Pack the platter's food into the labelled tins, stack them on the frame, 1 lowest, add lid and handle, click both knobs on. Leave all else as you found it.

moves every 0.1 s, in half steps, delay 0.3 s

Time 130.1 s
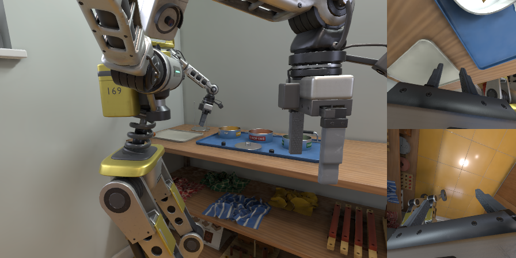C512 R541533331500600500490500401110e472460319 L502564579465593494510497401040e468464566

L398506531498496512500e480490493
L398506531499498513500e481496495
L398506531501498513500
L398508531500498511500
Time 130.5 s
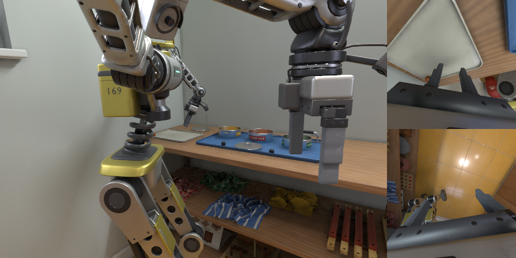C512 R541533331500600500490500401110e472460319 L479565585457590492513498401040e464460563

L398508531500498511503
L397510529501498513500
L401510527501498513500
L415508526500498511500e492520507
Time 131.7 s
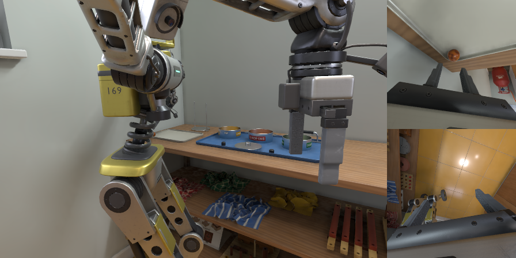C512 R541533331500600500490500401110e472460319 L432569599441580490517500401043e460465565

L497550499
L500538500500500500497
L502520499
L500506500500500500497
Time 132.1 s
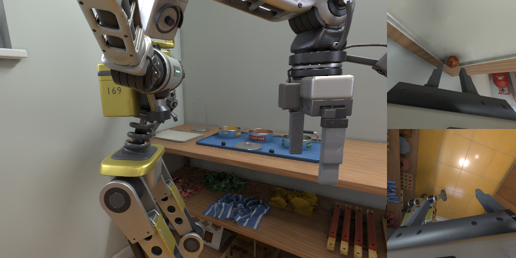C512 R541533331500600500490500401110e472460319 L432577598441580490517500401040e463471567

hold
L500498500500500500497
hold
L500500500500500500497
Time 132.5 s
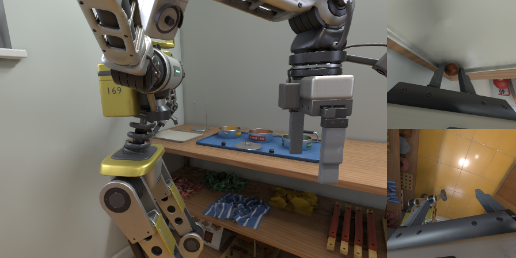C512 R541533331500600500490500401110e472460319 L432580598441580490517500401034e464473568

L500496500
L502472499
L509450496
L540450486502498495500
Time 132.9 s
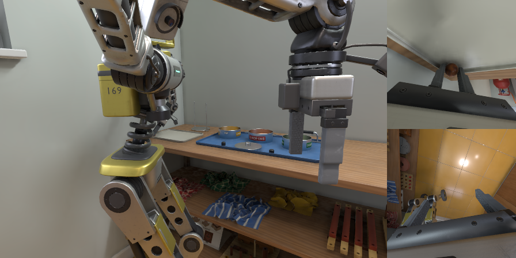C512 R541533331500600500490500401110e472460319 L432579598441580490517500401029e464473568

L574462474504496490500
L590478467504496490497e496466484
L596492465504496490496e499482492
L599498466504496488509
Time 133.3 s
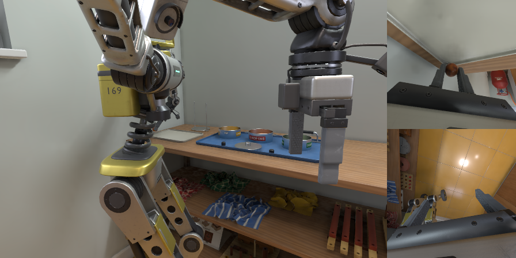C512 R541533331500600500490500401110e472460319 L441569595444583491518501402029e462462564

L599498466504496488497
L600498464504494488500
L600498464504494488500
L600498464504496488497
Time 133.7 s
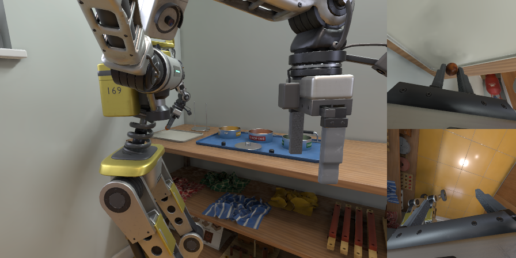C512 R541533331500600500490500401110e472460319 L462568588452587492521503402025e463459563

L600498466504496488500e510514509
L599498466504494488497e511520511
L598498464504494488500e515522511
L598496464504496488497
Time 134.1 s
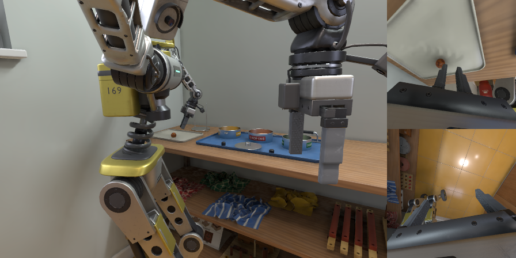C512 R541533331500600500490500401110e472460319 L485567580460592494525504403021e466461564

L600496466504496488500
L600498466504494488497
L599498466504494488500
L599496466504496488497
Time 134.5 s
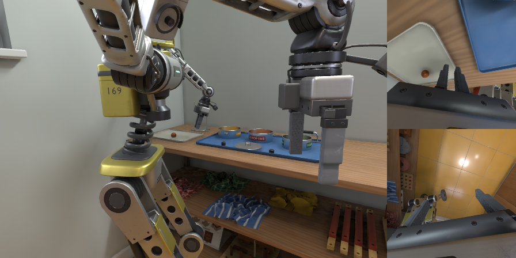C512 R541533331500600500490500401110e472460319 L507566572469595495529504404015e470466567

L599496466503496486500
L599496466501496487497
L600496466502494488500
L600494466504494488497
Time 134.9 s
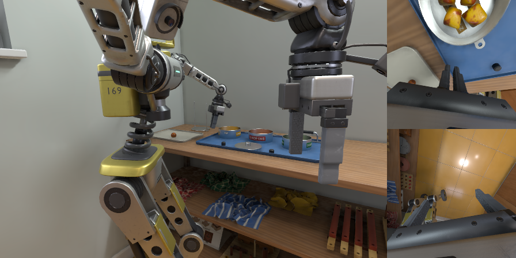C512 R541533331500600500490500401110e472460319 L529565565479598497533504406009e478476570

L600490464503496486500
L598488464503496486500
L599486466504494488500e565568480
L599484466504494488500e570560471
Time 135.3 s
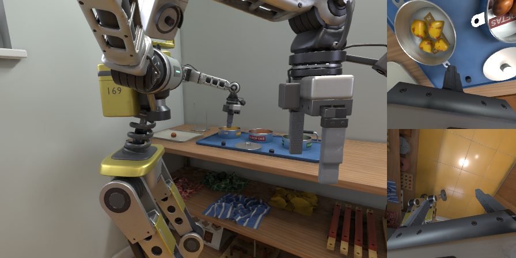C512 R541533331500600500490500401110e472460319 L551564557488599498537502407000e489493571

L595484468502496488500
L570506476501498491500
L545526484501498493500
L521522494
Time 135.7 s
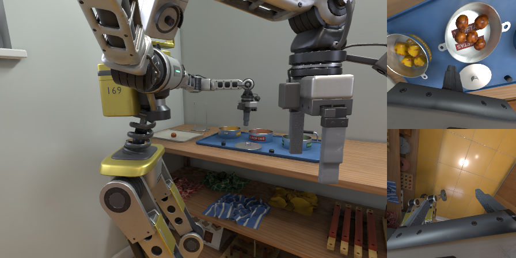C512 R541533331500600500490500401110e472460319 L573560550497600499541500409000e504507565

L506508498
L500500500
hold
L496500502500500500510
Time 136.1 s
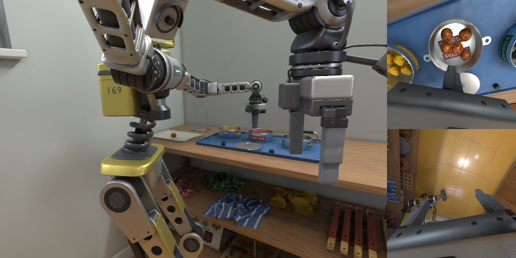C512 R541533331500600500490500401110e472460319 L579564547500600500542500409000e508511561

L473502509499500503506
L446502520499498503500
L421504530497498503503
L408504533496498506509
